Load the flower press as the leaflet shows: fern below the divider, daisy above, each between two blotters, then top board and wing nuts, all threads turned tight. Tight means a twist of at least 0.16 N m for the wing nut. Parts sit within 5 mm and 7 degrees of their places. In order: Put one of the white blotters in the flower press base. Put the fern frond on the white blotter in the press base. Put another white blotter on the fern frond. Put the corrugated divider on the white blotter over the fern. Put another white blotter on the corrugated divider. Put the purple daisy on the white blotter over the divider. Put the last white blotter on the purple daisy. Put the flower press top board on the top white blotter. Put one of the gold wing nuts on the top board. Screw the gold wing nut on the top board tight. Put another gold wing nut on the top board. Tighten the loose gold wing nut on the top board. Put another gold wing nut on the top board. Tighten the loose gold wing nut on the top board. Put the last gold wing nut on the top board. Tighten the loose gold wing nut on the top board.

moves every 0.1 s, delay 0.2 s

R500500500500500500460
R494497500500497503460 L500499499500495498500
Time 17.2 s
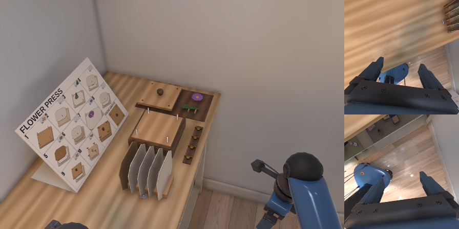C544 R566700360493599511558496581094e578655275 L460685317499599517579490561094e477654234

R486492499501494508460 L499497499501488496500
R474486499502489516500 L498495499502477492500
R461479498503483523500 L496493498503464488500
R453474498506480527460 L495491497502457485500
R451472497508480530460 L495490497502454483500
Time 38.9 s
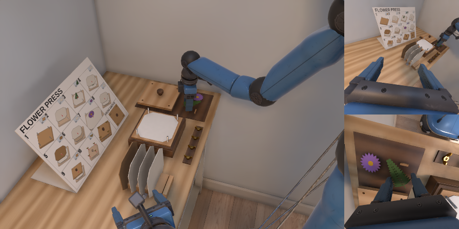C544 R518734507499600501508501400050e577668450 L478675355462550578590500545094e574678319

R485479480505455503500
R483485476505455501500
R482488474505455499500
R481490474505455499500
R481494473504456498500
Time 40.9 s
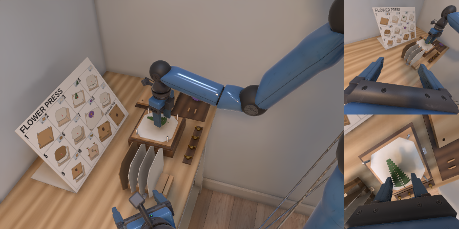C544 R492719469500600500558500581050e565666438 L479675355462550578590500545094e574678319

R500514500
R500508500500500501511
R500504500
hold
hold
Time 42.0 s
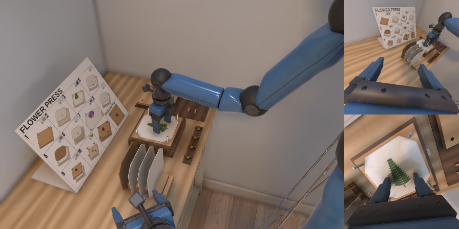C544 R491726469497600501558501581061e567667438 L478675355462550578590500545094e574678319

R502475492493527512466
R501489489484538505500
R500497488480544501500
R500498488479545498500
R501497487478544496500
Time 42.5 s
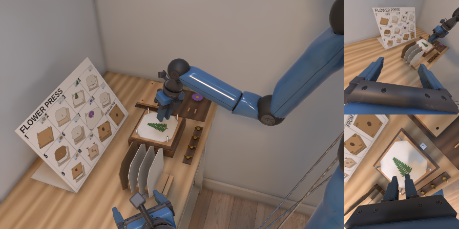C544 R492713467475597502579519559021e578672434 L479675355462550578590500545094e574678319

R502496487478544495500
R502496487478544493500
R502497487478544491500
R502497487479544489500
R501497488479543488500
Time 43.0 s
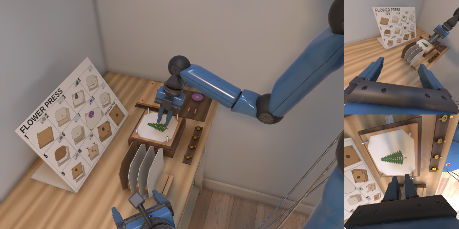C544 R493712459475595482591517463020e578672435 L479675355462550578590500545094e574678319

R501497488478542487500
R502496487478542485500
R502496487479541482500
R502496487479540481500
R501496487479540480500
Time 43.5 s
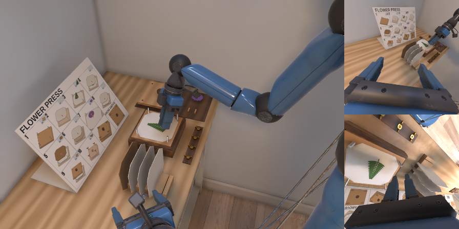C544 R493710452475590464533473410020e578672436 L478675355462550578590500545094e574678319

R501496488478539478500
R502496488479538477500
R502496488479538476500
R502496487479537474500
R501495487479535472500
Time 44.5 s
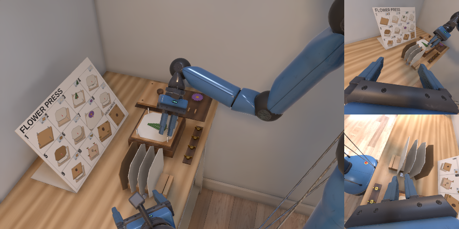C544 R495706438477570433404472504020e578672438 L479675355462550578590500545094e574678319

R499514490496506494500
R499510494
R499503498
hold
hold
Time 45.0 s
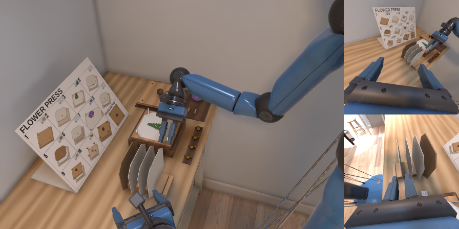C544 R495710432476564427405500531020e578672437 L479675355462550578590500545094e574678319

R499503496
R498507492
R497511488
R495512486
R496510488
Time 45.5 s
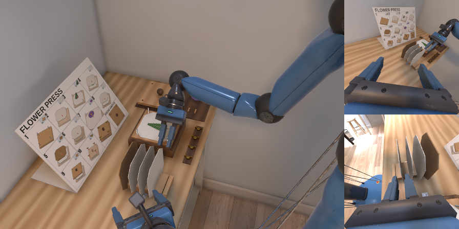C544 R494712431476564427405500531020e578672436 L479675355462550578590500545094e574678319

R497507491
R499504495
hold
hold
R500500500500500500480
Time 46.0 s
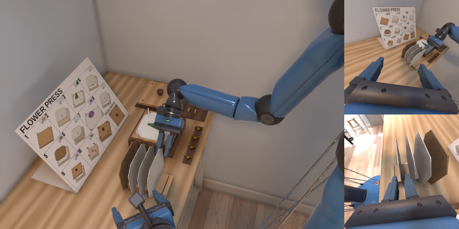C544 R492717425476564427405500531020e578672434 L479675355462550578590500545094e574678319

hold
hold
hold
hold
R499499501
hold
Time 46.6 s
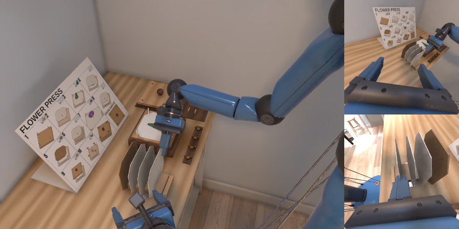C544 R492717425477564427405500531001e578672434 L479675355462550578590500545094e574678319

hold
R500489500
R501478500
R503467501501500504500
R506459502502500507500
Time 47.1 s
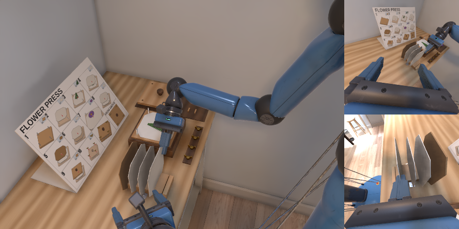C544 R492715425477564427405501531000e578672434 L479675355462550578590500545094e574678319

R510453502503500510500
R511451504504500512500
R510454511505500516500
R508460521506499521500
R503478536508499527500
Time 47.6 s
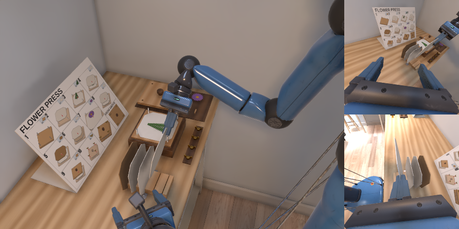C544 R496690427465564431407482531000e584674432 L479675355462550578590500545094e574678319

R498496548510500531500
R497509553511500532500
R497514552512499532500
R497522548513498530500
R498529543514498528500
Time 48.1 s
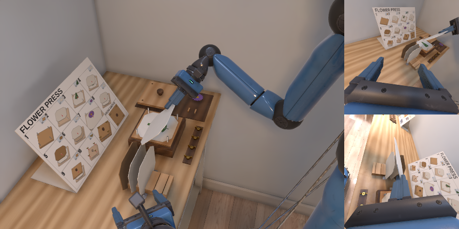C544 R497684450435548441430432522000e592676433 L479675355462550578590500545094e574678319

R499533540514498526500
R500536537515499524500
R501536535515499522500
R501534533513499520500
R500527526510499516500
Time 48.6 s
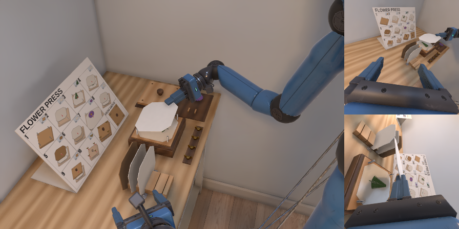C544 R496701472419525448472404497000e592675439 L479675355462550578590500545094e574678319

R500518517508499511500
R501509507
R501502501502500501500
hold
hold
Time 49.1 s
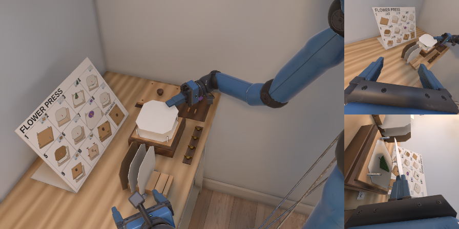C544 R497711482415514449494402483000e586670451 L478675355462550577590500545094e574678319

R500509500
R499518500
R499519500499500500500
R500517500
R501514500499500500500
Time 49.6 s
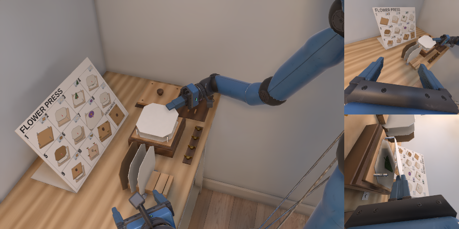C544 R496716482415514449494402483000e585669453 L479675355462550578590500545094e574678319

R500511501499500500512
R500506500
hold
hold
hold
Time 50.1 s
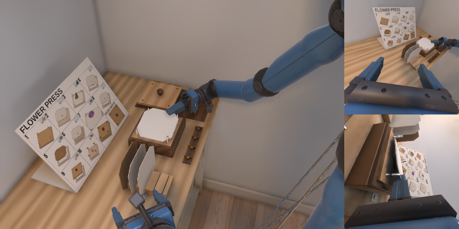C544 R496722482415512448495401485000e581665460 L479675355462550578590500545094e574678319

hold
hold
hold
R505500507502500500500
R510499513504500499500
R511494515506500498500
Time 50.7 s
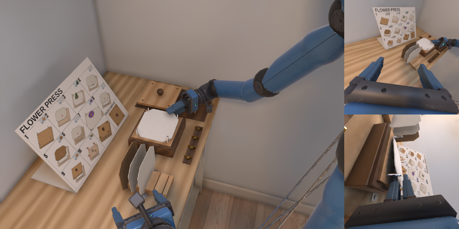C544 R496722482415513448494401485012e581665460 L479675355462550578590500545094e574678319

R509488512507500497508
R504479505507500494500
R498473498506501490500
R491475487501502485500
R482483474492504477500
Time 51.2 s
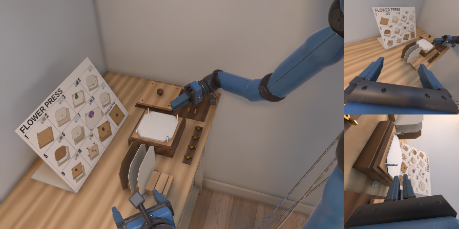C544 R501717488416523450489404474012e586669455 L479675355462550578590500545094e574678319

R476489464485506471500
R475492461482507469500
R476493461482507468500
R476494460482506468500
R476496460481507468500
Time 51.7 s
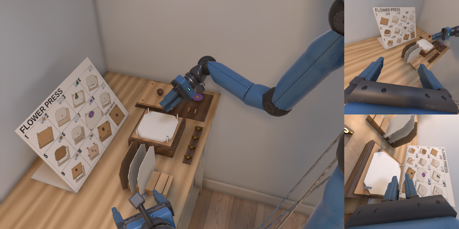C544 R491708474430551450446417491020e586673444 L479675355462550578590500545094e574678319

R477501459481507468500
R477505459482507468500
R478507461483506469500
R481506467486505474500
R487504476490504481500
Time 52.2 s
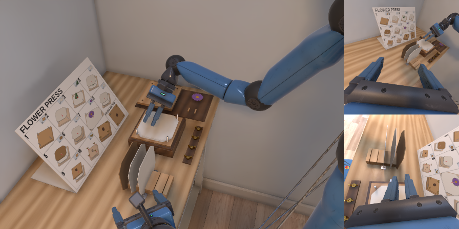C544 R478708451460566436409466522020e569666445 L479675355462550577590500545094e574678319

R493502486494503489500
R497500494497502496500
hold
R501500501500500500500
hold
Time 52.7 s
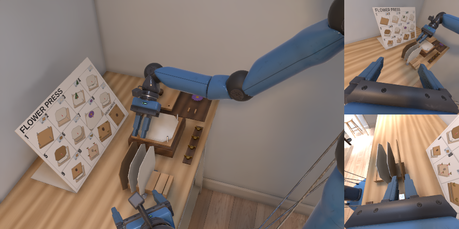C544 R472710440476564427405500531020e556658447 L478675355462550578590500545094e574678319

hold
hold
R499503496
R497507491
R496510487
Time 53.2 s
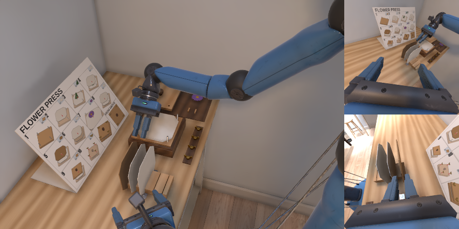C544 R472710440476564427405500531020e556658447 L479675355462550578590500545094e574678319

R496512486
R496511488
R497508491
R498504495
hold
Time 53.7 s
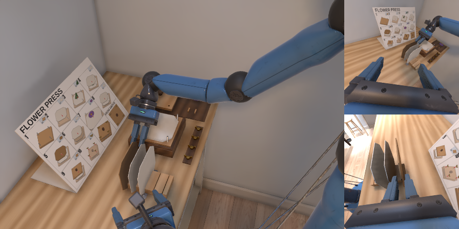C544 R470716434476564427405500531020e554658445 L479675355462550578590500545094e574678319

hold
R501499500500500500480
hold
R500500500
hold
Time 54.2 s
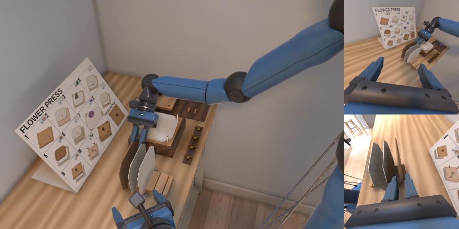C544 R469717433476564427405500531020e554658444 L479675355462550578590500545094e574678319

hold
hold
hold
hold
R499490500
R500480501
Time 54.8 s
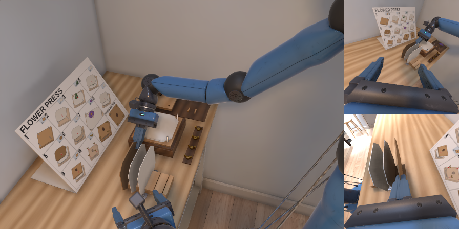C544 R469717432477564427405501531002e554658444 L479675355462550578590500545094e574678319

R500469502
R501460503
R503454504
R503451505
R504451508500499502500
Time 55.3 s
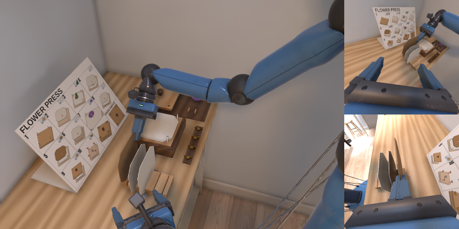C544 R469704433476564427405500532002e556660443 L479675355462550578590500545094e574678319

R507456513502499507500
R513474522506500518500
R518492529509500529500
R521502533510499534500
R522507534511499535500
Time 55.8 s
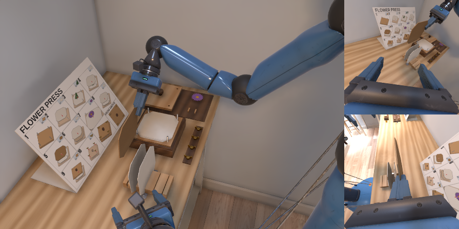C544 R472682439470564429405491531002e561662445 L478675355462550578590500545094e574678319

R521512534512499534500
R520516534513499533500
R519523534513499531500
R518529533514498528500
R516532531514498525500
